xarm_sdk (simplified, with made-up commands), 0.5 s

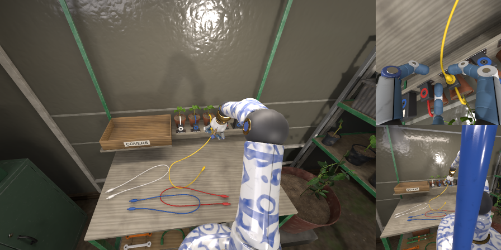R 671 -86 214, 41 4 -91, 81 45 38, 41, tips 0 -28 133, 25 14 133, -25 15 133. Base. Camera 26 142 795, 78 -8 -62, -10 -99 0
arm.set_servo_cartesian([671.0, -86.3, 214.0, 157.4, 8.8, 115.2])
arm.set_gripper_position(246)
arm.move_thumb(0.0, -28.2, 132.8)
arm.move_index(25.0, 14.2, 133.0)
arm.move_middle(-24.6, 14.5, 132.7)
base.move(0.0, 0.0, 0.0)

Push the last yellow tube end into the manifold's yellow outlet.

arm.set_servo_cartesian([598.2, -58.9, 212.4, 162.8, 8.8, 121.4])
arm.move_thumb(0.0, -28.8, 132.8)
arm.move_index(25.2, 14.4, 132.8)
arm.move_middle(-24.8, 14.9, 132.7)
